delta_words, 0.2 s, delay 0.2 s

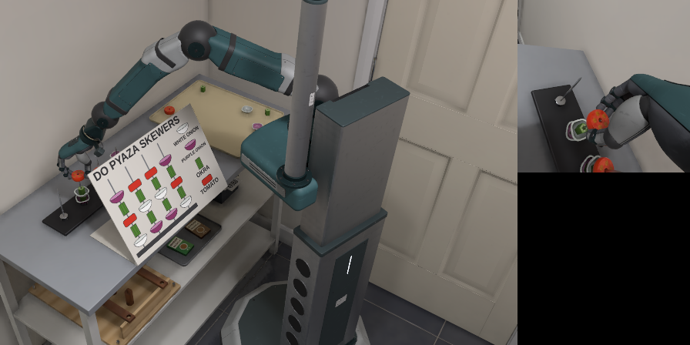R -477 1209 1336, 4 100 0, -100 4 3, 32, tips 15 21 124, 22 68 126, 4 69 125. Base. Camera 1345, 3 66 75, 100 -5 0

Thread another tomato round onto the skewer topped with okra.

R left 1 down 34 tipright 6 close 15t501509499i500494499m500497499 B500500500
